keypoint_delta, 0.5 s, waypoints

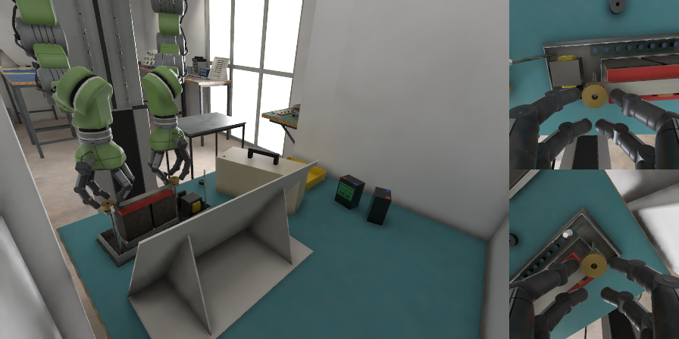R -328 353 497, 0 100 0, -98 0 -17, 32, tips 18 -23 147, 18 25 146, -18 15 144, -18 -15 144. L -222 353 629, 0 100 0, -71 0 -70, 31, tips 19 24 146, 18 -23 147, -18 -10 142, -18 9 142. Base. Camera 494, 3 45 89, 100 -7 0

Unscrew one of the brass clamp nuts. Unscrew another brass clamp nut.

R510500499493500475507500529t500499500i500499500m500509503r500491503 L508500506482500524518500476t500499501i500499500m500486505r500514505 B500500500
